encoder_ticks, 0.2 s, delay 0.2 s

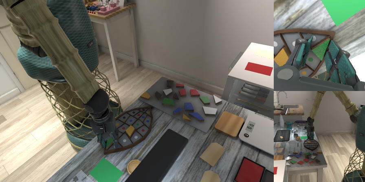R joints 149 24 -19 123 -27 -22 65, 549 -479 39, 0 0 -100, -93 -36 0, 40. Torso joints 531. Camera 868 -811 668, -34 68 -65, 93 36 -10
3744,2324,1832,3444,1740,1801,2793,40,531

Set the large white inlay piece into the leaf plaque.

3754,2324,1831,3445,1742,1793,2790,37,531
